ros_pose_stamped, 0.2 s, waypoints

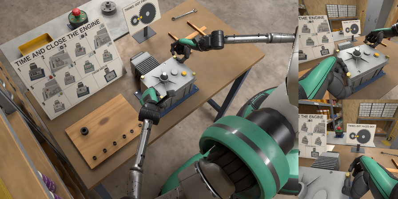R 516 -97 1001, 9 56 -82, 98 -17 -1, 12, tips 17 28 106, 17 66 108, 6 44 74, -10 40 66, -21 40 59. L 389 88 1000, -7 -58 -81, -99 13 0, 9, tips 18 -30 105, 19 -64 107, 6 -44 71, -9 -40 62, -21 -39 57. Base. Camera 5 471 1926, 39 -32 -87, -63 -78 0
right_pose: {position: {x: 0.5164, y: -0.0968, z: 1.0007}, orientation: {x: -0.732, y: -0.613, z: -0.226, w: 0.196}}
right_gripper: {position: 0.0117}
right_thumb: {thumb_x: 0.0174, thumb_y: 0.0281, thumb_z: 0.1064}
right_index: {index_x: 0.0175, index_y: 0.0660, index_z: 0.1078}
right_middle: {middle_x: 0.0062, middle_y: 0.0435, middle_z: 0.0738}
right_ring: {ring_x: -0.0097, ring_y: 0.0400, ring_z: 0.0660}
right_little: {little_x: -0.0210, little_y: 0.0395, little_z: 0.0593}
left_pose: {position: {x: 0.3894, y: 0.0885, z: 0.9996}, orientation: {x: 0.630, y: -0.715, z: 0.201, w: 0.229}}
left_gripper: {position: 0.0091}
left_thumb: {thumb_x: 0.0177, thumb_y: -0.0299, thumb_z: 0.1054}
left_index: {index_x: 0.0185, index_y: -0.0642, index_z: 0.1070}
left_middle: {middle_x: 0.0061, middle_y: -0.0437, middle_z: 0.0709}
left_ring: {ring_x: -0.0090, ring_y: -0.0403, ring_z: 0.0619}
left_little: {little_x: -0.0210, little_y: -0.0390, little_z: 0.0571}
base: {forward: 0.0000, left: 0.0000, turn_left: 0.000}

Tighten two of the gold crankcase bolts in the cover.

right_pose: {position: {x: 0.5170, y: -0.0968, z: 1.0005}, orientation: {x: -0.731, y: -0.613, z: -0.226, w: 0.196}}
right_gripper: {position: 0.0121}
right_thumb: {thumb_x: 0.0173, thumb_y: 0.0279, thumb_z: 0.1065}
right_index: {index_x: 0.0174, index_y: 0.0657, index_z: 0.1086}
right_middle: {middle_x: 0.0062, middle_y: 0.0439, middle_z: 0.0736}
right_ring: {ring_x: -0.0098, ring_y: 0.0399, ring_z: 0.0656}
right_little: {little_x: -0.0208, little_y: 0.0395, little_z: 0.0593}
left_pose: {position: {x: 0.3887, y: 0.0887, z: 0.9973}, orientation: {x: 0.687, y: -0.661, z: 0.214, w: 0.213}}
left_gripper: {position: 0.0097}
left_thumb: {thumb_x: 0.0176, thumb_y: -0.0299, thumb_z: 0.1058}
left_index: {index_x: 0.0182, index_y: -0.0648, index_z: 0.1078}
left_middle: {middle_x: 0.0061, middle_y: -0.0437, middle_z: 0.0713}
left_ring: {ring_x: -0.0091, ring_y: -0.0408, ring_z: 0.0615}
left_little: {little_x: -0.0210, little_y: -0.0395, little_z: 0.0569}
